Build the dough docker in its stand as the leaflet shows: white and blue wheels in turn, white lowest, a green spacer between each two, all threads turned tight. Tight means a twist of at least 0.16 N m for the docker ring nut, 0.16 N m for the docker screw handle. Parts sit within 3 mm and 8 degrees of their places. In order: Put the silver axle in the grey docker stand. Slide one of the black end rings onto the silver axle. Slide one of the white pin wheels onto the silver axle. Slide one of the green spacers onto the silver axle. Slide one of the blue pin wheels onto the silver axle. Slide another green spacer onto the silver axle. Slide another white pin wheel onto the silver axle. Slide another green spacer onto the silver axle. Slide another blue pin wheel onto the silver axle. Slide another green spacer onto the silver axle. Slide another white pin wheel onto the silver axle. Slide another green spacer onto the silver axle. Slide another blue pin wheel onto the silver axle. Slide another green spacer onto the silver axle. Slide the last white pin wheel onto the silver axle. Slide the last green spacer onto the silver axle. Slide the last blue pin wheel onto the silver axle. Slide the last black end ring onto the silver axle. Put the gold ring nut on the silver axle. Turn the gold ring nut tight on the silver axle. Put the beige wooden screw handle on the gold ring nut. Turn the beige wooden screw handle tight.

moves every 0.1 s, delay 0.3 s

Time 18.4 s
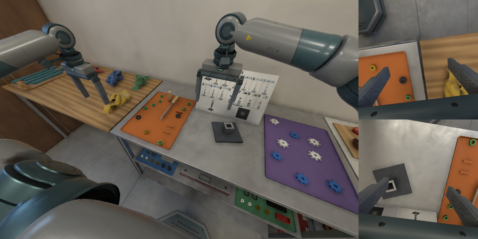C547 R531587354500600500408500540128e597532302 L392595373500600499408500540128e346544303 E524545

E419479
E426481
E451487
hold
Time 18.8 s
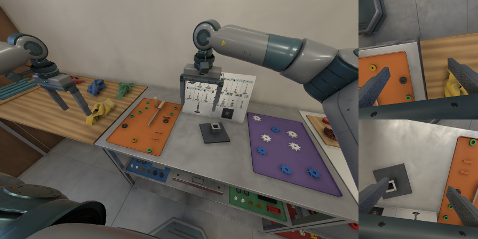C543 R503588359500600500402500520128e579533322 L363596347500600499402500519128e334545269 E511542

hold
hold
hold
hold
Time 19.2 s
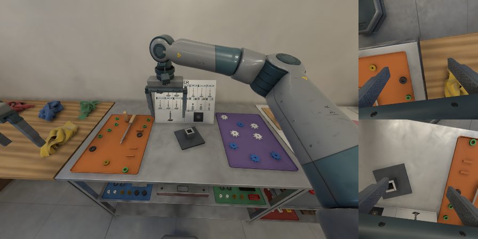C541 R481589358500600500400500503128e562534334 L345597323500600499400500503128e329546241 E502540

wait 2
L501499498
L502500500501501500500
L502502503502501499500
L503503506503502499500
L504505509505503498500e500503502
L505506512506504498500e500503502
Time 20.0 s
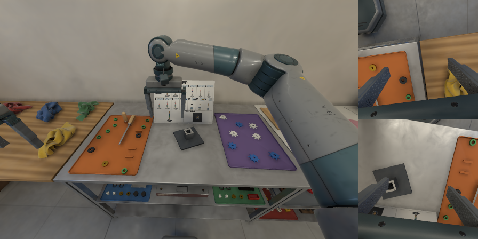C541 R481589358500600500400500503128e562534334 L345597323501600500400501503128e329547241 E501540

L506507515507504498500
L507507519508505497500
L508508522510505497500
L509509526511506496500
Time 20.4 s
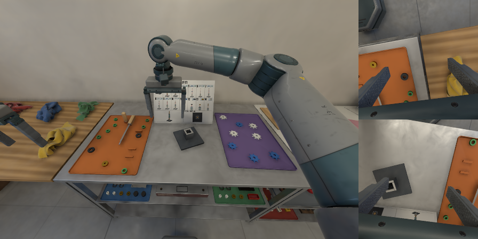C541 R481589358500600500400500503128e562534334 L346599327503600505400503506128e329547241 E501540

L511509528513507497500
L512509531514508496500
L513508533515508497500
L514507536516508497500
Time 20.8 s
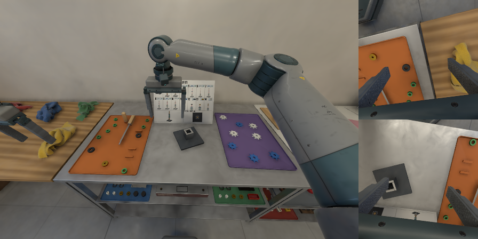C541 R481589358500600500400500503128e562534334 L349603335508598516401505513128e329551242 E501540

L515506539518509497500
L515504541519510497500
L516502542520510498500
L518500543521510499500e500519508
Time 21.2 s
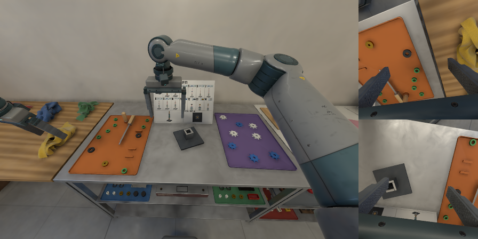C541 R481589358500600500400500503128e562534334 L353606347514594531403506524128e329554243 E501540

L519498545523510499500e500517508
L520494545524510499500e501515508
L520492545525510500500e502518510
L521488544526510501500e502517510
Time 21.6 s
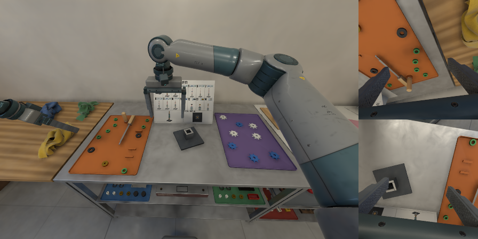C541 R481589358500600500400500503128e562534334 L358608362521584550407501536128e329560245 E501540

L521485543528509502500e503518512
L522481541529509503500e503517511
L523478539529508503500e504519513
L523475537530507504500e504518513
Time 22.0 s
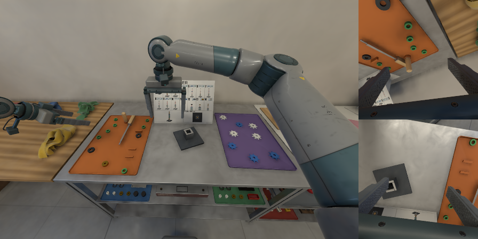C541 R481589358500600500400500503128e562534334 L365605378528567569412489547128e330565248 E501540

L524472533531506504500e505518516
L524470529532506505500e505518515
L525467525532505506500e506518517
L529470524533505510500e509523522
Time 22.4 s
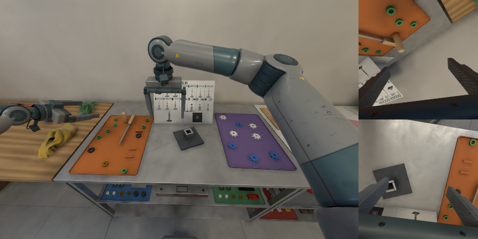C541 R481589358500600500400500503128e562534334 L372599392533542585418469548128e331571252 E501540

L536481523530506515500e513526527
L542495522524506520500
L545500521522507524500
L546491520526507530500e516518535
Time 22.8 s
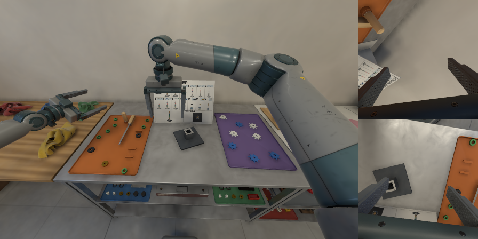C541 R481589358500600500400500503128e562534334 L381589402537511592425446537128e333577259 E501540

L548476517534507537500e516511536
L553466512540508542500
L557462506545508545500
L563465500547509546500e517496538
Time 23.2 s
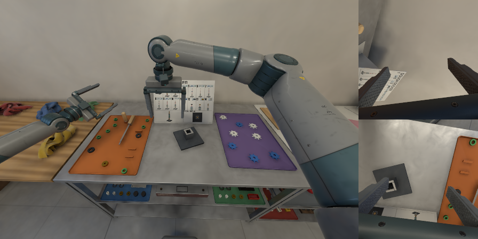C541 R481589358500600500400500503128e562534334 L395587410544496590449417521128e338584270 E501540

L568471493547510545500e518492539
L571477487547512544500e518487538
L572484481547513543500e519485538
L571493477548515543500e520483537
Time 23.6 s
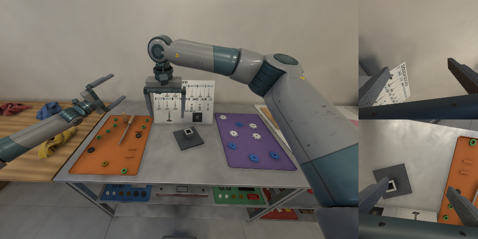C541 R481589358500600500400500503128e562534334 L415575412560479577500403474128e344583282 E501540

L567502474548516542500e520480536
L562511472547518541500e521478535
L555520471545520540500e521476533
L546527471543521539500e521474531
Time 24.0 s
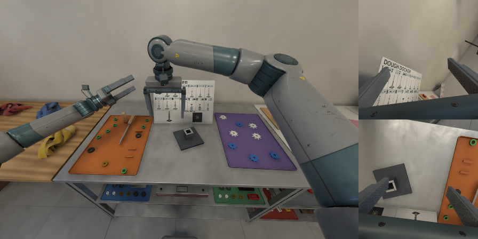C541 R481589358500600500400500503128e562534334 L439570406582478553534444425128e350578294 E501540

L536532473542522538500e521472529
L525536475540523537500e521470528
L515538479538525536500e522469526
L504539483535525535500e521468524
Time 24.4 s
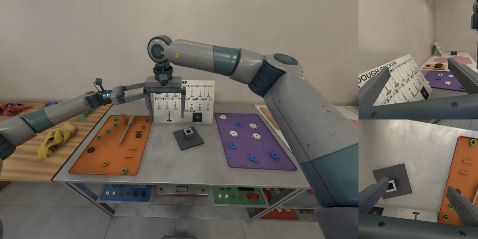C541 R481589358500600500400500503128e562534334 L457578397597500525525508404128e356570304 E501540

L493538488532525535500e520467520
L484536491529525534500e521468520
L475531495526525533500e520469517
L468527499523524532500e519469514
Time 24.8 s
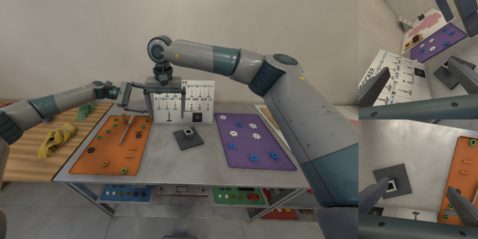C541 R481589358500600500400500503128e562534334 L462591390594534505485553417128e362559311 E501540

L463521502520523531500e520469514
L459515505518522530500e519471512
L457509506515521529500e518472509
L455504508513519528500e517474508
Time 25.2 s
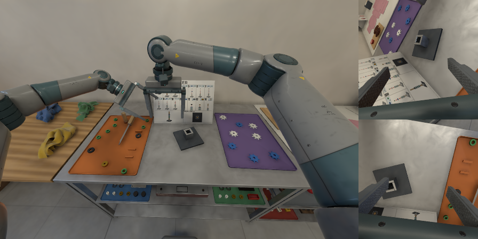C541 R481589358500600500400500503128e561534334 L453602389574567496441561446128e367548315 E501540

L455499508511517526500e516475507
L456494508509515524500
L458491507507514522500
L461489507505512520500
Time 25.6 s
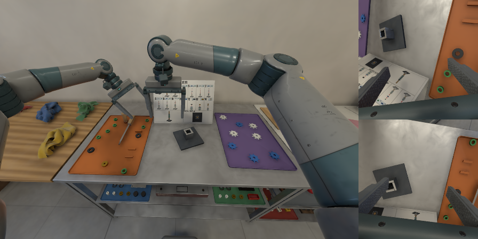C541 R481589358500600500400500503128e561534334 L437606392546589495414543474128e372538317 E501540

L464488506504511518500
L469486505504509516500
L474487504503507514500
L478487503502506512500e511487503
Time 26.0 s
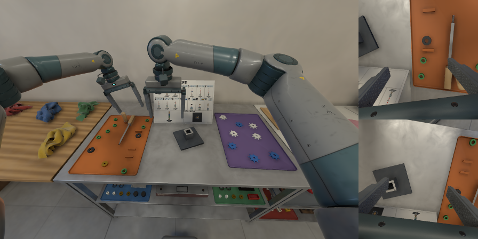C541 R481589358500600500400500503128e561534334 L422603395521598497403521493128e375532318 E501540

L482490502501504510500
L487491501501503507500
L493494500501502505500
hold
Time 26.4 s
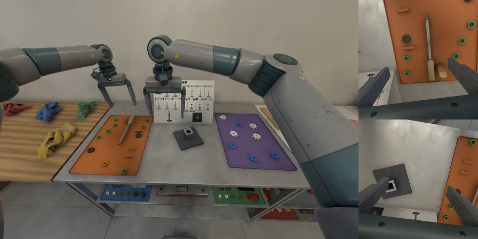C541 R481589358500600500400500503128e561534334 L413599397505600499400505502128e377527318 E501540

hold
hold
L501499499
hold
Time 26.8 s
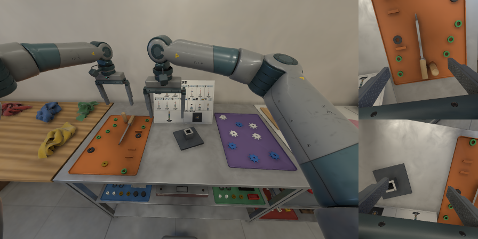C541 R481589358500600500400500503128e561534334 L410598397500600500400500504128e378526318 E501540

L501498498
hold
L502497498
hold
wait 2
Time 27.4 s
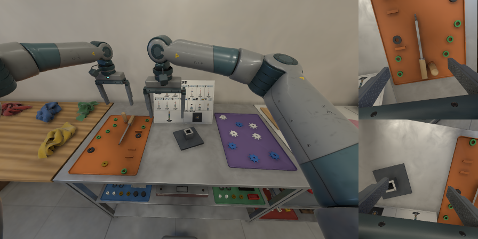C541 R481589358500600500400500503128e561534334 L410598397500600500400500504128e378526318 E501540

R508499501500500500460 L500505500501500500460
R516499503499501500460 L500514503502500499460
R532499507498503501464 L499529509506500499460
R546501511496506501500 L498543515510500499460
R561504515494509501500 L497558519516500500465
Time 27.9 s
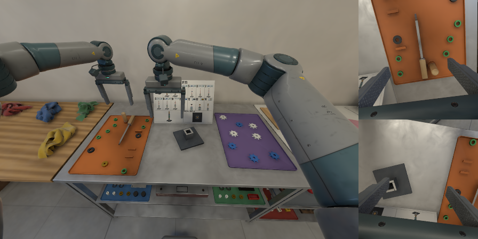C541 R482589358500600500400500503095e563534334 L410598397500600500400500504098e377527318 E501540

R570508517493511501500 L497566521519500499500e482531495
R574512517492512501500 L498566519520500499500
R574515518492512501500 L498559515518500499500
R574518518491512501500 L500544510513500499500
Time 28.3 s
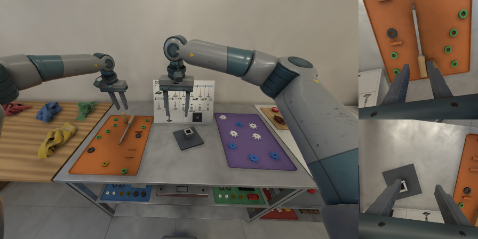C541 R498590362499600495401499510074e578538332 L409614403500599513400500504038e372535317 E501540

R573522518491512501500 L500530505509500499500
R572526517492513502500e538520487 L501515502
R571529517492513502500e533519487
R569531517493513503500
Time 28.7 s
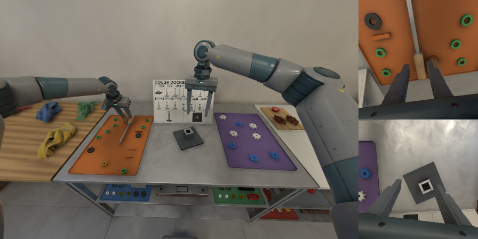C541 R523595369496599485403499525074e595544328 L408634408501595531400500504038e368543315 E501540

R568534517492512503500
R565537516493512503500
R563541516493513503500
R560545515493513503500
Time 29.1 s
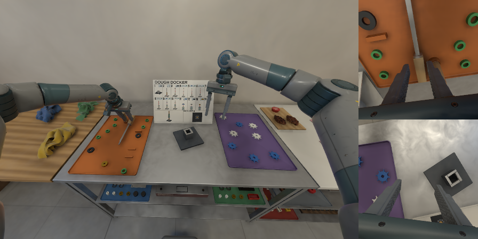C541 R547605376489597476408499539074e606551323 L408636409502594534400500504038e367544315 E501540

R557548514493512504500
R549548512495510503500
R540545510496508502500 L500499499
R527536507498506501500
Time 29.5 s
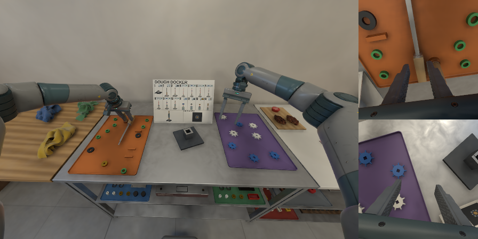C541 R568620381481593469415500553074e610560321 L408636409502594534400500504038e367544315 E501540

R516525504
R507513502
R502505500
hold
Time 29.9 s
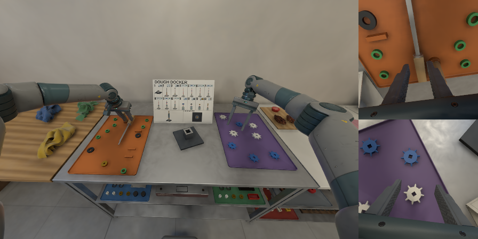C541 R581635385474590466421500561074e607567322 L408636409502594534400500504038e367544315 E501540

R500500498500500500500
hold
hold
hold
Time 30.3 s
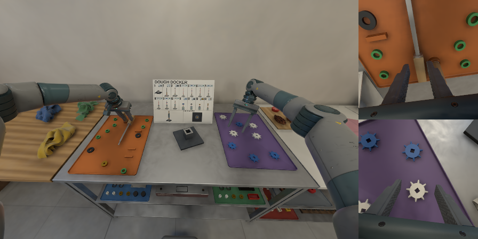C541 R583637386474591467421500561074e607568323 L408636409502594534400500504038e367544315 E501540

L499504499500500500497
L499510498
L499519498
L499524498
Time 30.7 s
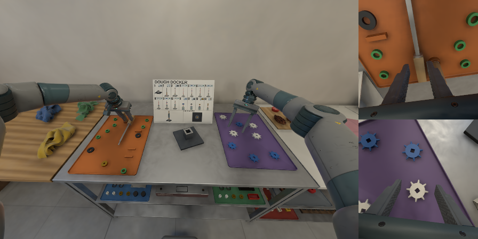C541 R583637385474591467421500561074e606568323 L408636409502594534400500504035e367544315 E501540

L499525499
L499521499
L500514499
L500508498
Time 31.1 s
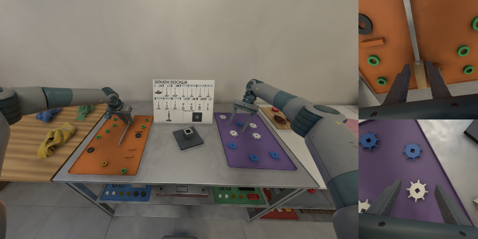C541 R583637385474591467421500561074e606568323 L407644408502594534400500504035e368548316 E501540

hold
hold
hold
R499499499
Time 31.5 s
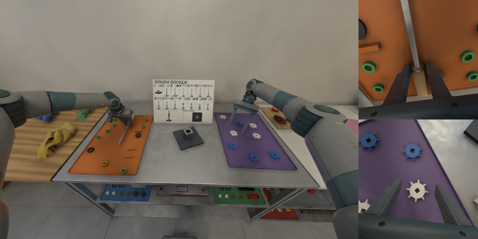C541 R583637386474591467421500561074e606568323 L407648409502594534400500504035e368551316 E501540

hold
hold
L500501498500500500465
hold
hold
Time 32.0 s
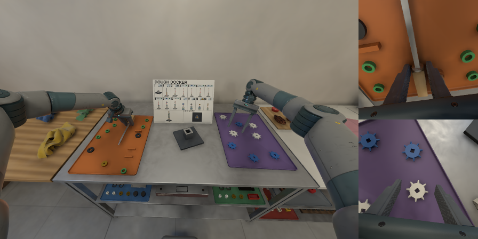C541 R582637386474591467421500561074e606568323 L407648409502594534400500504035e368551316 E501540

hold
hold
hold
L501498499
L501492498e503495502
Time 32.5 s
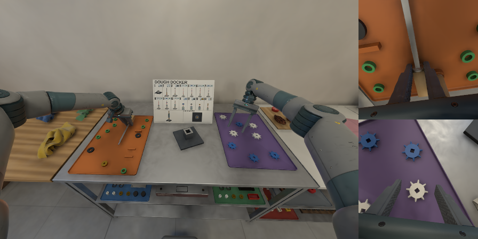C541 R582637386474591467421500561074e606568323 L407648409502594534400500504025e368551316 E501540

L504481497498497500500e506487503
L508467495496494500500
L516459491491488500500
L524456487486483499500
L533460484482477498500
L540465481479474496500
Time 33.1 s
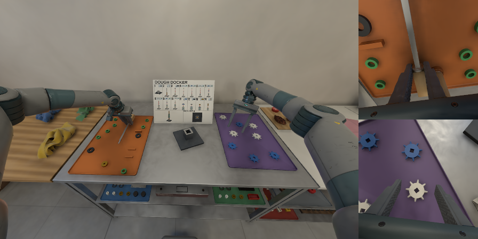C541 R583637386474591467421500561074e607568323 L409642407500595531400500499025e370545317 E501540

L545471479477472494500
R500499498 L548474478477471492500
L550477478478470490500
L552479478480470488500
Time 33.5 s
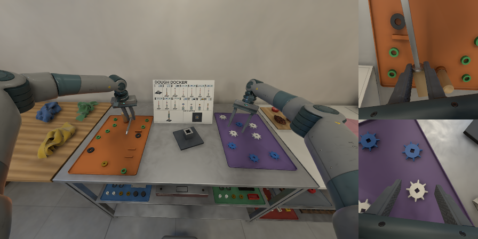C541 R582637386474591467421500561074e606568323 L419629402498599510404501473025e382539324 E501540

L553480478481470486500e523509512
L554482479482470484500e515509508
L555482481484471482500e506509504
L556483482485471480500
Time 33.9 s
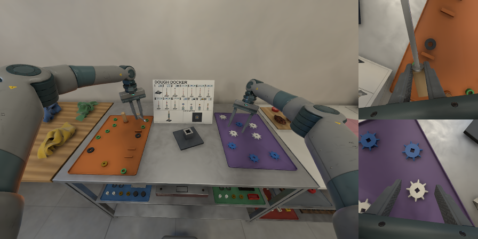C541 R582637385474591467421500561074e606568322 L437621395511598485420500440025e392540329 E501540

L556484483487471479500
L556484484489470478500
L557485486491470477500
L556485487493470476500e470516486
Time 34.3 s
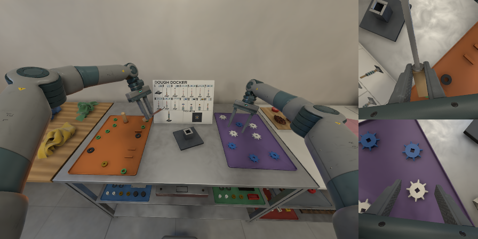C541 R582638385474591467421500561074e606568322 L456616389538589475445500416025e391543329 E501540

L556487488495470475500
L555487489497470475500
L555489489499470475500
L554491489501470475500
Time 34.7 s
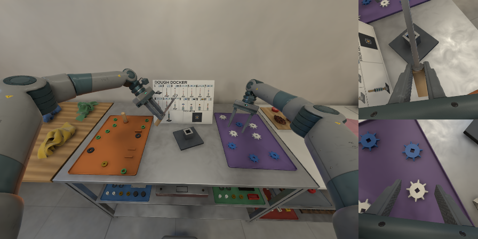C541 R583637385474591467421500561074e606568323 L476611385567573485478501402025e381547325 E501540

L552493489503473477500
L549496489504476480500
L541497490504482484500
L530499492503488490500
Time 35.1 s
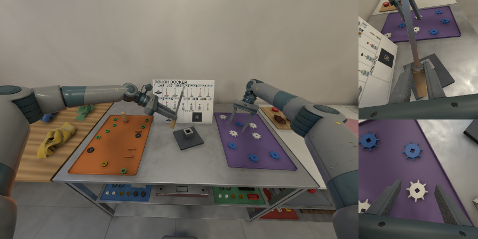C541 R583637386474591467421500561074e606568323 L495609382585551512514500401025e374553321 E501540

L518499494502494494500
L509499496
hold
hold
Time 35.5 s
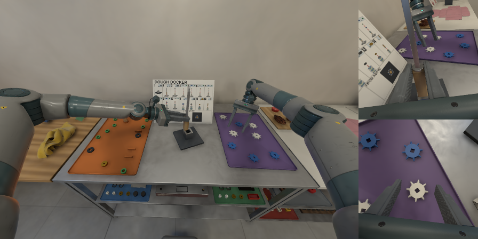C541 R582637386474591467421500561074e606568323 L508608379588536532534500406025e378553324 E501540

hold
hold
hold
hold
